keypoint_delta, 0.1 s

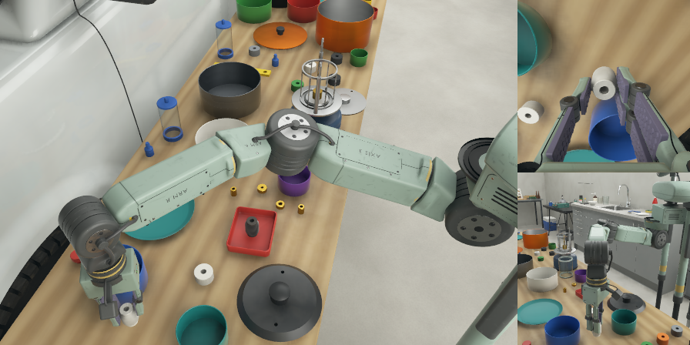R -253 755 394, 0 100 0, -98 0 -20, 30. Base. Camera 847, -1 71 70, 100 1 0

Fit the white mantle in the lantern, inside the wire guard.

R528473542497499499506499501 B500500500
